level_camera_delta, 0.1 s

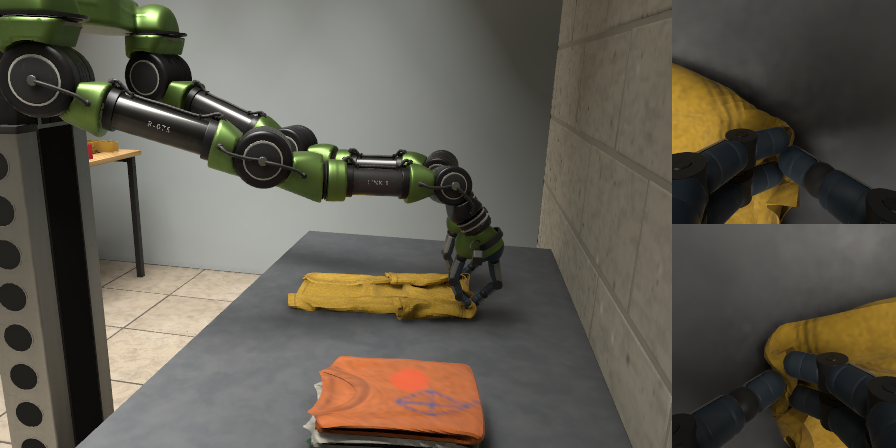R 272 429 1040, -4 100 6, -98 -5 18, 0, tips 0 -8 143, 12 8 145, -12 9 145. L 285 428 1191, -5 100 -6, 100 5 -5, 0, tips 0 6 143, 12 -6 145, -12 -7 145. Base. Camera 1268, 0 26 97, 100 -1 0

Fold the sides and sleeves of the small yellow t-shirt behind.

R500503500500500500500t500505498i500497499m500495498 L501503500500500500500t500495498i500504498m500504499 B500500500
